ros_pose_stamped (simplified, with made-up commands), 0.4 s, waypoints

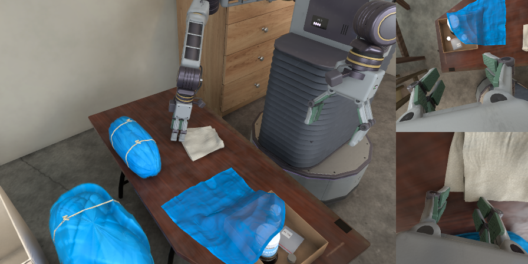R 684 -190 23, 19 -9 -98, 56 83 3, 63. L 599 324 315, 21 2 -98, 8 -100 -1, 92. Camera 1156 531 724, -48 -61 -63, -78 62 0
right_pose: {position: {x: 0.6836, y: -0.1899, z: 0.0226}, orientation: {x: 0.295, y: 0.950, z: -0.014, w: 0.103}}
right_gripper: {position: 0.0632}
left_pose: {position: {x: 0.5987, y: 0.3242, z: 0.3149}, orientation: {x: -0.994, y: -0.039, z: -0.104, w: 0.007}}
left_gripper: {position: 0.0922}

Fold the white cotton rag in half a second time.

right_pose: {position: {x: 0.6878, y: -0.1849, z: 0.0203}, orientation: {x: 0.271, y: 0.957, z: -0.013, w: 0.106}}
right_gripper: {position: 0.0438}
left_pose: {position: {x: 0.5989, y: 0.3242, z: 0.3148}, orientation: {x: -0.994, y: -0.039, z: -0.103, w: 0.007}}
